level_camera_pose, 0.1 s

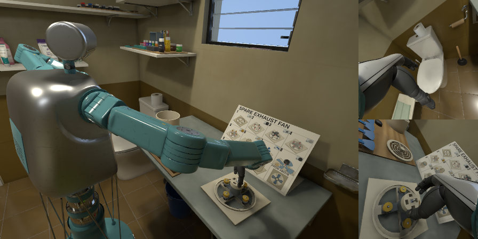R 266 525 581, 0 100 0, 19 0 98, 60, tips 15 9 124, 24 84 125, 7 84 125. L -540 470 1222, 0 100 0, -28 0 -96, 96, tips 15 12 123, 21 -106 124, 4 -106 125. Base. Camera 627, 2 42 91, 100 -4 0
R566631395500600500519500598060t500500500i500500500m500500500 L365618555500600500472500404096t500500500i500500500m500500500 B500500500

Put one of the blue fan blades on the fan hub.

R566629395500600500519500598060t500499500
